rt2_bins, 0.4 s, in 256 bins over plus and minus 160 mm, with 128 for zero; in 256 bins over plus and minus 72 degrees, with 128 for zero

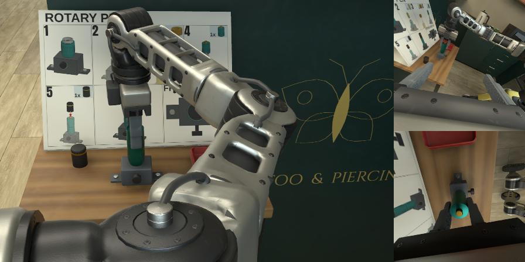R 551 -249 102, 0 0 -100, -100 -4 0, 32. L 471 106 276, -4 -94 -34, -98 -3 19, 110. Camera -119 -195 533, 82 -21 -53, -22 -97 5

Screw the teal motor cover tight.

0 127 128 128 128 128 78 203 128 128 128 128 128 128 0
